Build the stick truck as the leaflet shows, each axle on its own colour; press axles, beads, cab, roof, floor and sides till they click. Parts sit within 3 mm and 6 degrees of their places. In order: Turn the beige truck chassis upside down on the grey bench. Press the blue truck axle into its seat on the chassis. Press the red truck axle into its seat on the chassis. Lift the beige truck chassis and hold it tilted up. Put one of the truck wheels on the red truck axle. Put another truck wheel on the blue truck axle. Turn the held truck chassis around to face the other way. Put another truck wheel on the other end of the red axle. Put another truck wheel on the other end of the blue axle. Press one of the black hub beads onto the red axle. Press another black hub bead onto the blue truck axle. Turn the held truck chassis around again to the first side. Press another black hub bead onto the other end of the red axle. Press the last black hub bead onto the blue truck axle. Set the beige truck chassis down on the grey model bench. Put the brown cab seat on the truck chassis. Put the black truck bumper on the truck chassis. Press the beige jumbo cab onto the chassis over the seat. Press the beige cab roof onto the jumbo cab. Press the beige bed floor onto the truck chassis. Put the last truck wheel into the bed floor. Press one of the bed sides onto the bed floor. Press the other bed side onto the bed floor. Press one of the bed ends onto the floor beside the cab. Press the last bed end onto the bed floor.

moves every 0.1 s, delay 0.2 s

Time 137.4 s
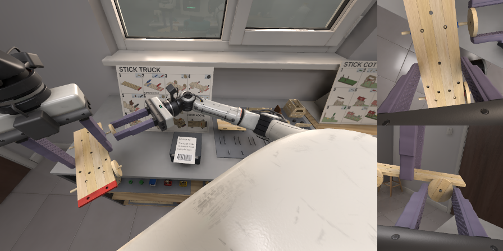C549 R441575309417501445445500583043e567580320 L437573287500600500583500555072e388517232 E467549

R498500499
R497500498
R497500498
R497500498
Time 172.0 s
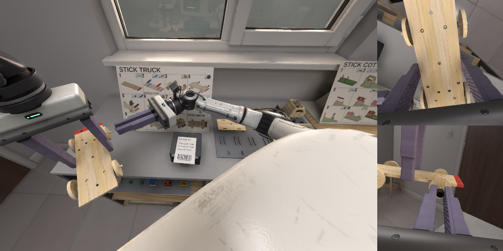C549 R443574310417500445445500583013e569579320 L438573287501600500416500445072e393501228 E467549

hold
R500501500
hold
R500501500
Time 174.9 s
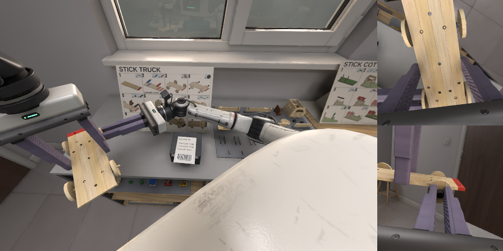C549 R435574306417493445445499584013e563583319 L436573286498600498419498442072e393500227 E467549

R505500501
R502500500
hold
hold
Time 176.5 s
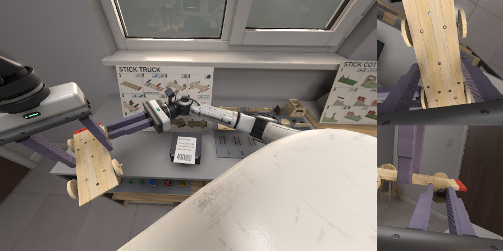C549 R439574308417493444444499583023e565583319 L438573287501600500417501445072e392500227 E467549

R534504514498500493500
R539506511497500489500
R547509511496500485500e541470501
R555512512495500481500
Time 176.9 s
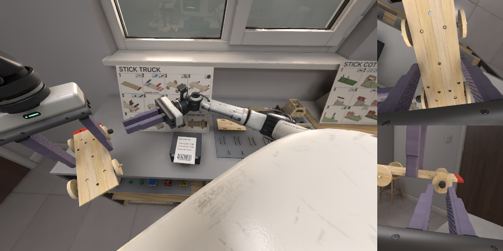C549 R450575314417496445445504583023e575579319 L438573287501600500417501445072e392500227 E467549

R560512513495501480500
R561512514494502479503
R562513514494503479500
R562513514495504479500
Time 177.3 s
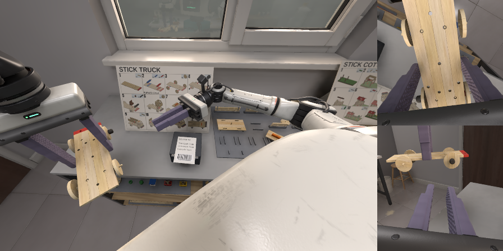C549 R474580319417515446450524583023e594564318 L438573287501600500417501445072e392501227 E467549

R562513514495504479500
R562513514495505479500
R563513514496506479500 L500500500
R563513514496507480500
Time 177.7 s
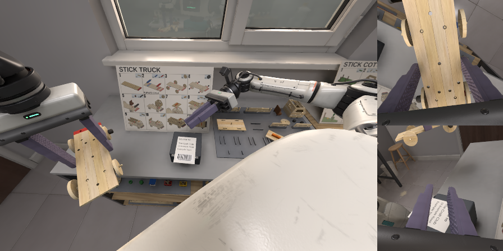C549 R501585326422537449467544583026e609547311 L438573287501600500417501445072e392501227 E467549

R563513515496508480500
R564513515497509480500
R564513516498510480500
R564513516498510480500e505482488
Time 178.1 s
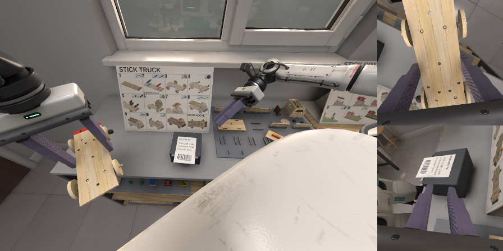C549 R529591332431557455492556582026e616531303 L438573287501600500417501445072e392501227 E467549

R564512515498511481500
R564512515499512481500
R564512515499512481500
R564512516500513482500
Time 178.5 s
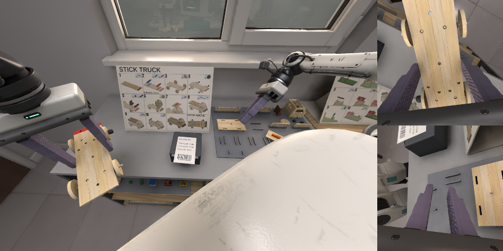C549 R557596339443574463522556580026e619521297 L438573287501600500417501445072e392501227 E467549

R564512516501514483500
R565511516502514483500
R564510516503514483500
R564511516503515483500
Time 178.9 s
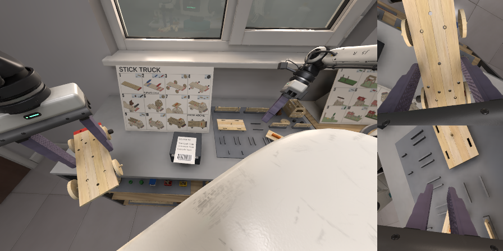C549 R585601346459587473552547572026e619515294 L438573287501600500417501445072e392501227 E467549

R565511516504515484500
R564510516505515485500
R563510516506516485500
R561510516506515486500
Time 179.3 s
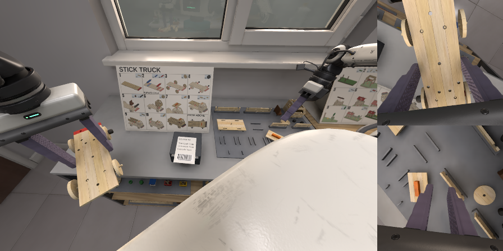C549 R614605354476596485576528559026e618513295 L438573287501600500417501445072e392501227 E467549

R552509514505513488500
R541510511505510491500
R526513507504506494500
R512516504502503497500
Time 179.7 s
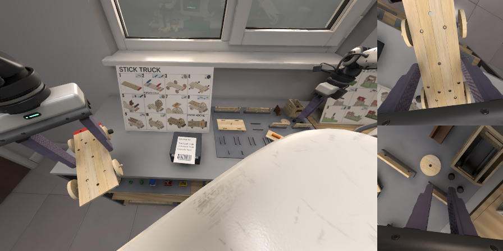C549 R640609360493600496591508541026e618517297 L438573287501600500417501445072e392501227 E467549

R504514502501501498500
R501511500
hold
hold
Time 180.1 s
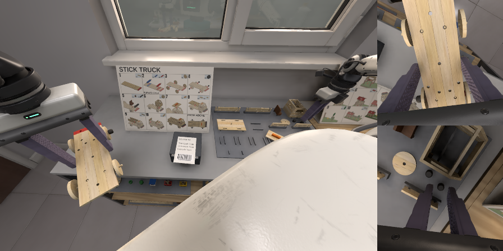C549 R647615362499600500594501535026e618521299 L438573287501600500417501445072e392501227 E467549

R500500501
hold
hold
hold
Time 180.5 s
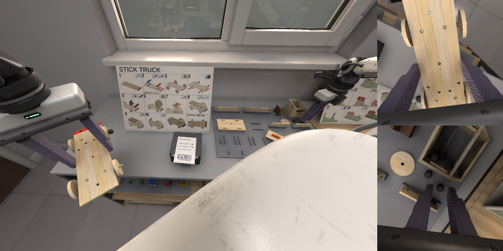C549 R648616362499600500593501535026e618521299 L438573287501600500417501445072e392501227 E467549

hold
hold
hold
R500499500
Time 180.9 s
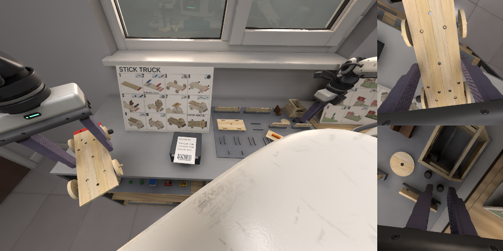C549 R648616363499600500593501536026e618521299 L438573287501600500417501445072e392501227 E467549

hold
hold
hold
R500503500
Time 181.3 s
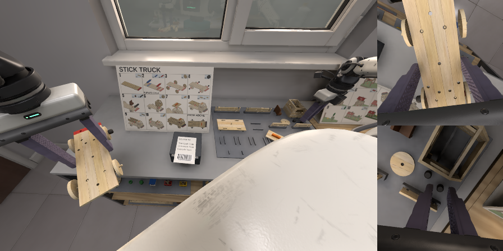C549 R648616363499600500593501536026e618521299 L438573287501600500417501445072e392501227 E467549

R500506500
R500510499
R500512500
R500511500
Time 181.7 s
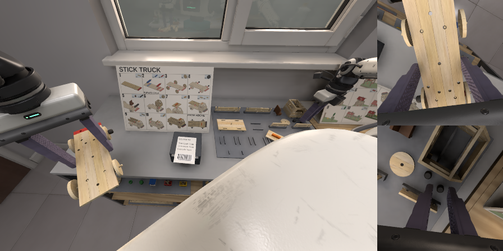C549 R647617363499600500593501536026e618522299 L438573287501600500417501445072e392501227 E467549

R500507500500500499500
R500503500
R500501500
hold
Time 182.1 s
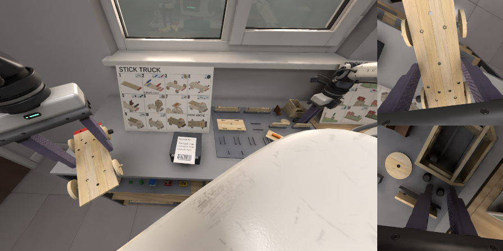C549 R647622362500600500593500536026e618524300 L438573287501600500417501445072e392501227 E467549

R500500500500500500474
hold
hold
hold
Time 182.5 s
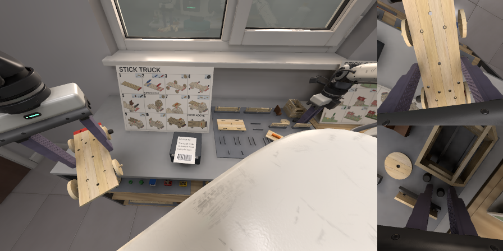C549 R647622362500600500593500536026e618524300 L438573287501600500417501445072e392501227 E467549

hold
hold
hold
hold
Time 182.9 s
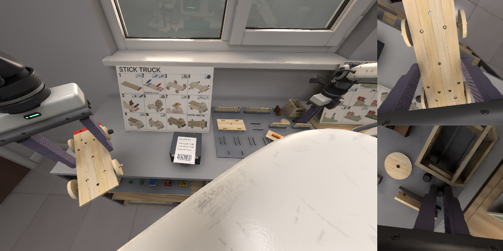C549 R647622362500600500593500536013e618524300 L438573287501600500417501445072e392501227 E467549

hold
hold
R500494500
R500487500
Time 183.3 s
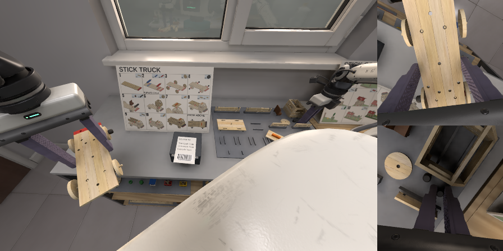C549 R647622362500600500593500536013e618524300 L438573287501600500417501445072e392501227 E467549

R496481498499499501500
R490478496498497502500
R479482492497494505500
R467489486496491508500
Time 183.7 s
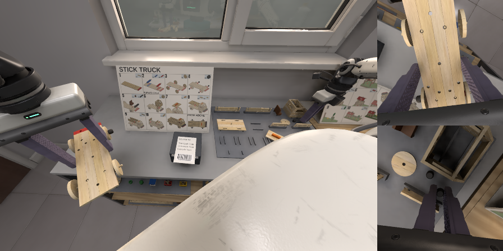C549 R646616362499600499593501537013e618521299 L438573287501600500417501445072e392501227 E467549

R455492481495488510500
R446490478494485512500
R441489476494484514500
R440489475495484516500
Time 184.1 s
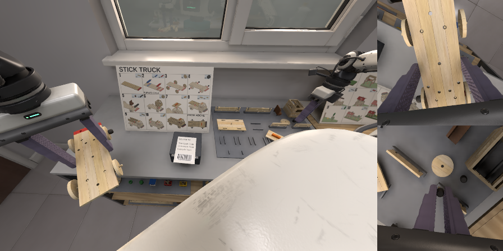C549 R630610355488599492585514550013e618514295 L438573287501600500417501445072e392501227 E467549

R440489475495484516500
R440489476496484516500
R440488476497485517500
R440488476498485518500
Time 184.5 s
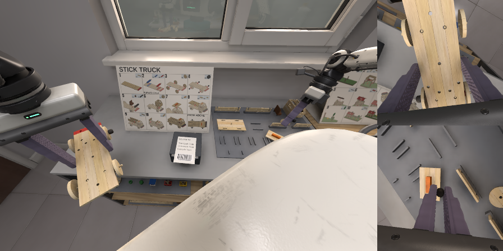C549 R604605344471593480565535567013e619509291 L438573287501600500417501445072e392501227 E467549

R440488475498485518500
R440488476499486518500
R440487477500487519500
R441487477500487519500
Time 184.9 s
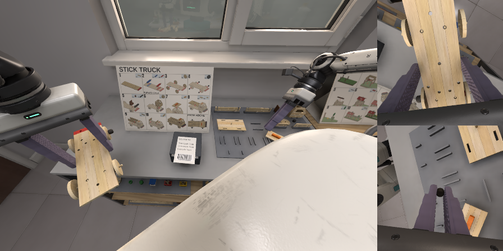C549 R578600333454583469537550578013e620509288 L438573287501600500417501445072e392501227 E467549

R441487477501488519500
R441487477502489520500
R441487476502490520500
R441487477503490520500
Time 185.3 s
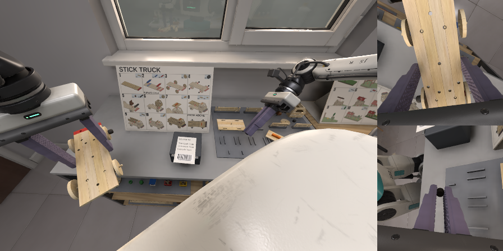C549 R552594322440569459506555583013e621513289 L438573287501600500417501445072e392500227 E467549

R442486477503491520500
R442486477504492521500
R442486478504493521500
R442486478504493521500
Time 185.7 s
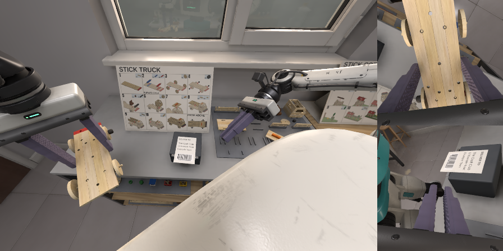C549 R526588311429550451478550584013e621521294 L438573287501600500417501445072e392501227 E467549

R442486478505494522500
R442486478506496522500
R442486478506497521500
R443487479505497521500
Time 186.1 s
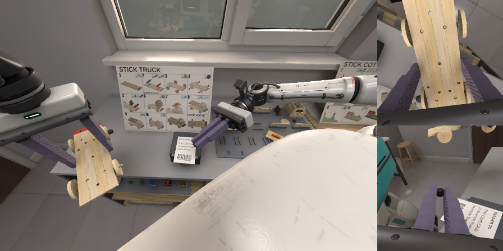C549 R501582301421529446455532583013e617533303 L438573287501600500417501445072e392500227 E467549

R447488480505498520500
R451489482505500518500e470536519
R458491484504501514500e471530515
R466494486503501510500
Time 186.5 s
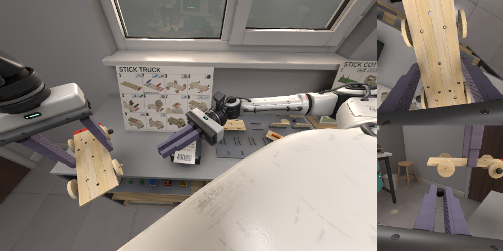C549 R477576291418509443444510582013e605551314 L438573287501600500417501445072e392500227 E467549

R474498487
R480500489
R487500492500500500500
R492500496
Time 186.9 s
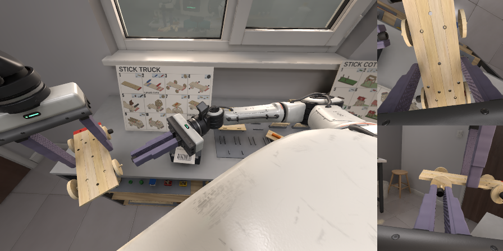C549 R463574284417500444444501583013e594562319 L438573287501600500417501445072e392500227 E467549

hold
hold
hold
hold
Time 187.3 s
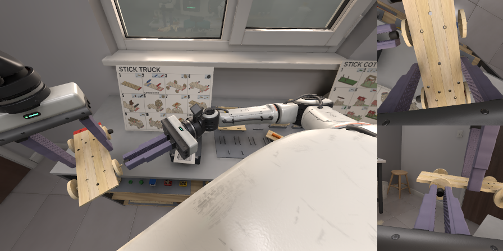C549 R460574283417500444444501583013e590564320 L438573287501600500417501445072e392500227 E467549

R500501500500500501500
R499501500499500501500
R499501499
R498500499
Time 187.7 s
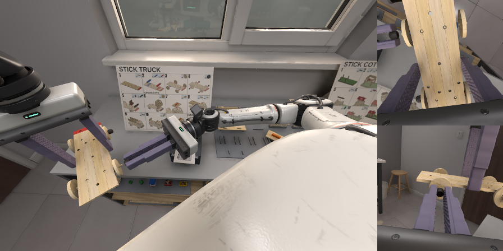C549 R460574283417500444444500583013e590564320 L438573287501600500417501445072e392500227 E467549

R497500498
R496500497
R495500497
R495500497
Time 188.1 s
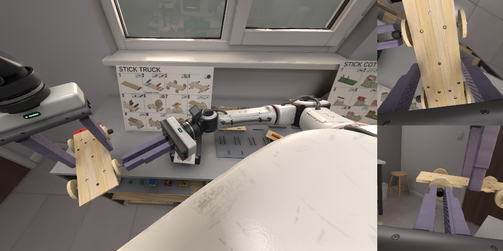C549 R459574282417499444444501583013e590565320 L438573287501600500417501445072e392500227 E467549

R493500495
R491500493
R489499493
R488499493
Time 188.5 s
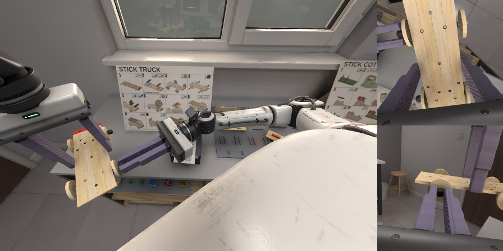C549 R457574280417499444444501583013e587566321 L437573287500600499416500446072e392500227 E467549

R490499493500500501500
R491498494
hold
R495498497
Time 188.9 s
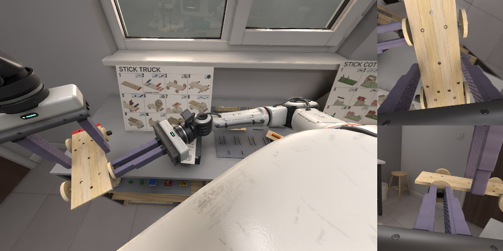C549 R454574279418499443443501582013e585568322 L436573286498600498415497447072e393500227 E467549

R499498501
R504498504
R507499505
R507500505
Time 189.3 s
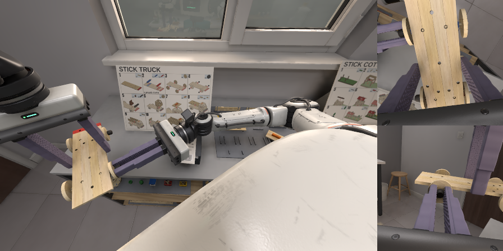C549 R455574279418499443443501582013e585568321 L437573287499600499416499446072e393500227 E467549

R505500504
hold
hold
R500500500
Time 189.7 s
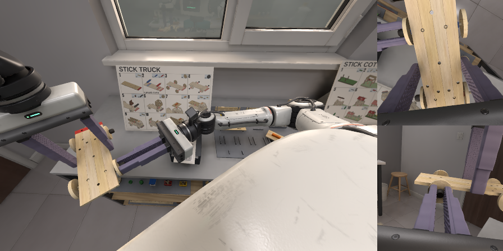C549 R457574280418499443443500582013e587567320 L438573288501600501417502444072e392500227 E467549

hold
hold
hold
R500500500
